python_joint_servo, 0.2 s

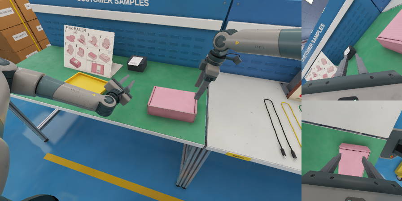R joints 103 20 -113 76 -67 67 -40, 709 -74 144, 0 17 -98, -100 0 0, 85. L joints 87 52 -123 118 -20 -69 74, 725 289 133, 98 -2 -21, -16 -72 -67, 30. Torso joints 687. Base. Head 14 45. Camera 136 21 615, 68 17 -71, 24 -97 0
right.servo_j([1.793, 0.348, -1.980, 1.330, -1.165, 1.169, -0.705])
right.gripper.move(0.085)
left.servo_j([1.511, 0.900, -2.152, 2.066, -0.343, -1.199, 1.299])
left.gripper.move(0.030)
torso.move(0.687)
base.move(0.000, 0.000, 0.000)
head.move(0.245, 0.787)

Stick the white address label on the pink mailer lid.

right.servo_j([1.795, 0.348, -1.980, 1.332, -1.165, 1.169, -0.703])
left.servo_j([1.532, 0.816, -2.148, 1.890, -0.307, -1.089, 1.160])
